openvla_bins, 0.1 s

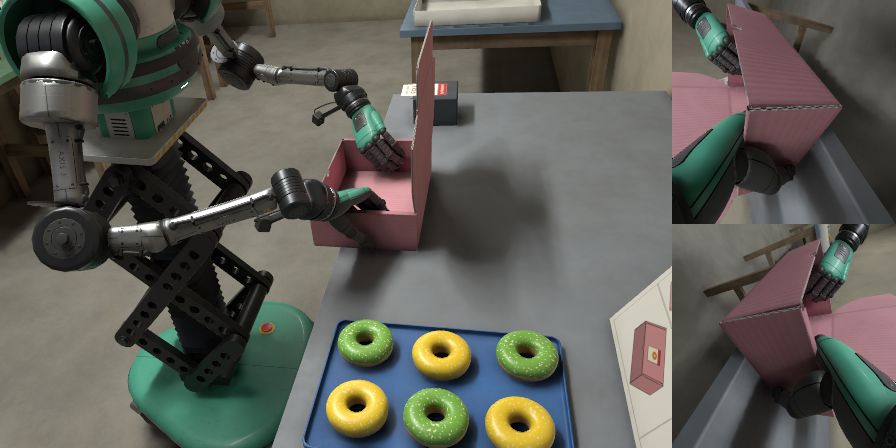R 65 27 1049, 63 68 37, 22 -61 76, 7, tips 16 38 123, 21 59 124, 4 61 124, -12 60 121, -27 61 109. L 125 -134 1277, 71 62 34, 14 -60 79, 6, tips 14 -36 124, 21 -56 124, 4 -58 124, -13 -60 121, -27 -59 109. Base. Camera 1442, -10 -82 -56

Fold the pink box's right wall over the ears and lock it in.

128 130 129 128 130 127 0 128 128 128 128 128 128 128 128 128 128 128 128 128 128 128 128 128 128 128 128 128 0 128 128 128 128 128 128 128 128 128 128 128 128 128 128 128 128 128 128
